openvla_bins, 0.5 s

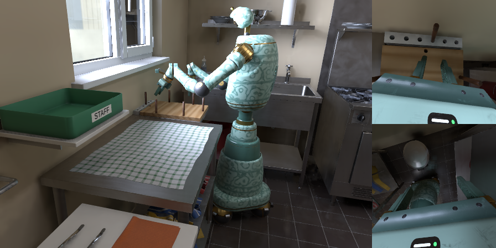R 43 -257 2230, -3 94 34, 26 -32 91, 110. L -194 -212 1838, -54 69 49, 40 -30 87, 36. Base. Camera 1413, 3 -94 -34

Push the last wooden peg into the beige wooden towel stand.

128 128 128 128 128 128 255 93 136 145 130 102 119 83 128 128 128
